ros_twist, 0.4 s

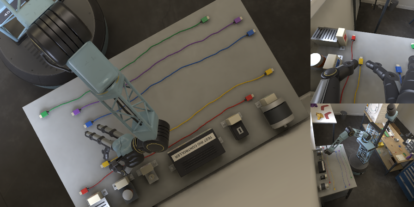R 768 -189 80, -21 -65 -73, -97 24 6, 20, tips 0 -23 176, 30 125 157, 0 20 178, -30 125 157. Base. Camera 820 -11 1486, -6 6 -100, 72 70 0

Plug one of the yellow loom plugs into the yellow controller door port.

twist: {linear: {x: -0.002, y: -0.010, z: -0.081}, angular: {x: 0.00, y: 0.00, z: 0.02}}
gripper: {position: 0.021}
thumb: {thumb_x: 0.000, thumb_y: 0.000, thumb_z: 0.000}
index: {index_x: 0.000, index_y: 0.000, index_z: 0.000}
middle: {middle_x: 0.000, middle_y: 0.000, middle_z: 0.000}
ring: {ring_x: 0.000, ring_y: 0.000, ring_z: 0.000}
cmd_vel: {linear: {x: 0.000, y: 0.000}, angular: {z: 0.000}}
